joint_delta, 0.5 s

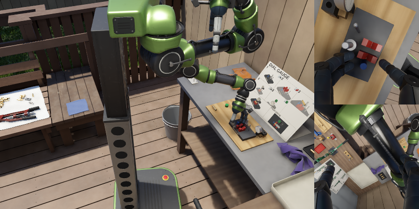R joints -22 81 135 36 114 -31, 264 -213 1601, 2 0 -100, 23 97 0, 126, tips 0 -75 146, 12 74 147, -12 74 147. L joints -11 26 53 36 -102 38, 565 41 907, 11 -20 -97, -85 -53 1, 49, tips 0 34 146, 12 -33 147, -12 -33 147. Torso joints 808. Base. Camera 5 -1002 2017, 6 75 -66, 100 -9 -1

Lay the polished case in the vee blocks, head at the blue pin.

R501500500500501500500 L575274861524590663502t500502500i500498500m500498500 B500500500
